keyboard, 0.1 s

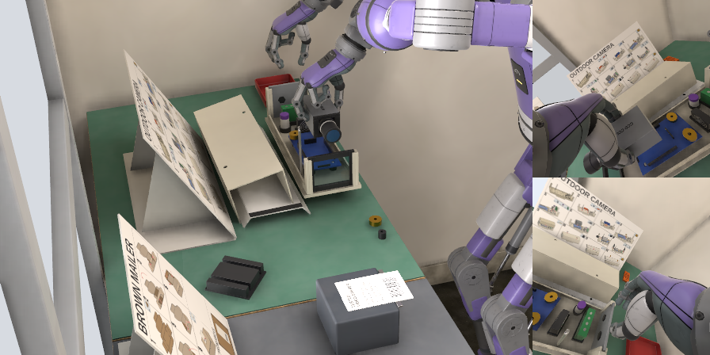R 6 813 1802, 0 100 0, -100 0 -5, 32, tips 15 23 125, 24 71 126, 6 71 125, -10 40 66. L 62 821 1559, 0 100 0, 98 0 21, 50, tips 15 -15 125, 24 -80 125, 7 -80 125, -10 -42 56. Base. Camera 959, -3 53 85, 100 6 0

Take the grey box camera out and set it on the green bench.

R> d7 f1 s17 e2 L> d4 r1 s24 x15
